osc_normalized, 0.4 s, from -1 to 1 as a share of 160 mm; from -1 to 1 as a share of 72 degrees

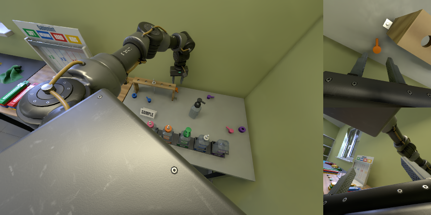R 155 172 263, 14 85 50, 78 -41 47, 110. L 635 393 91, -1 -1 -100, -71 70 0, 46. Base. Head 43 56. Camera 102 48 706, 41 38 -83, 68 -73 0

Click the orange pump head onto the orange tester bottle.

[0.000, 0.000, 0.000, 0.000, 0.000, 0.000, -1.00, 0.001, 0.004, -0.143, 0.000, 0.000, 0.000, 0.17, 0.000, 0.000, 0.000, 0.000, 0.000]
